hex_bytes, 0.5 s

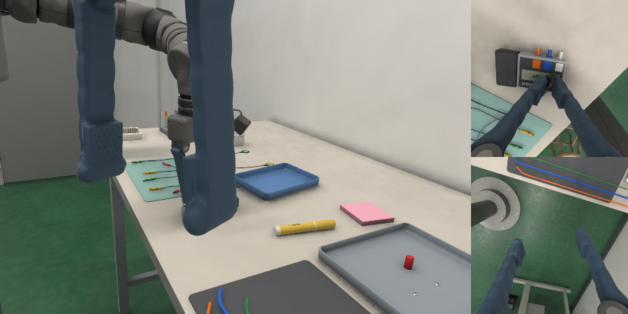R -49 78 196, 0 100 0, 80 0 -60, 85. L -65 279 604, 0 100 0, -61 0 -79, 10. Camera 320, 2 31 95, 100 -5 0

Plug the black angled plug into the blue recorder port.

800800800800800800508807801801800800800FFF
